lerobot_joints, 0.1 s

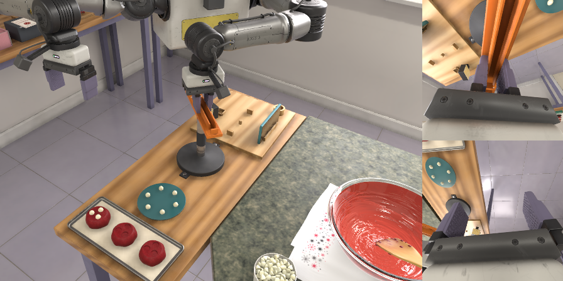R joints 24 100 -13 120 100 -91 -101, 362 -486 259, 10 -1 -100, -79 -62 -7, 94. L joints 95 -11 -90 76 95 -90 -101, 451 -190 192, 0 0 -100, -14 -99 0, 19. Torso joints 372. Camera 1171 -523 724, -69 35 -63, 42 91 4
{"right_j1.pos": 24.5, "right_j2.pos": 99.8, "right_j3.pos": -13.0, "right_j4.pos": 119.7, "right_j5.pos": 100.4, "right_j6.pos": -91.0, "right_j7.pos": -100.9, "right_grip.pos": 100, "left_j1.pos": 95.0, "left_j2.pos": -10.7, "left_j3.pos": -89.7, "left_j4.pos": 75.9, "left_j5.pos": 94.7, "left_j6.pos": -90.3, "left_j7.pos": -101.2, "left_grip.pos": 20, "t1.pos": 371.5}

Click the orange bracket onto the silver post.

{"right_j1.pos": 24.5, "right_j2.pos": 99.9, "right_j3.pos": -13.2, "right_j4.pos": 119.8, "right_j5.pos": 100.4, "right_j6.pos": -90.8, "right_j7.pos": -100.9, "right_grip.pos": 100, "left_j1.pos": 95.2, "left_j2.pos": -10.8, "left_j3.pos": -89.6, "left_j4.pos": 76.0, "left_j5.pos": 94.8, "left_j6.pos": -90.5, "left_j7.pos": -101.2, "left_grip.pos": 47, "t1.pos": 371.8}
